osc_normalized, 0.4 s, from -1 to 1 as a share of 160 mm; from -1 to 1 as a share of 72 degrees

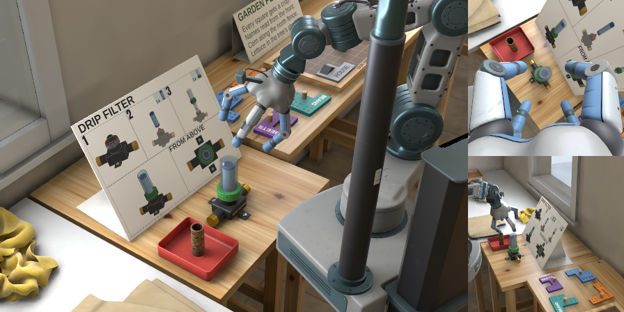R 328 152 239, 25 40 -88, 61 -77 -18, 100, tips 0 -60 157, 59 0 157, 0 59 157, -59 0 158. Base. Camera -688 839 1099, 67 -43 -61, -54 -84 0

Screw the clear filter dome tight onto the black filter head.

done
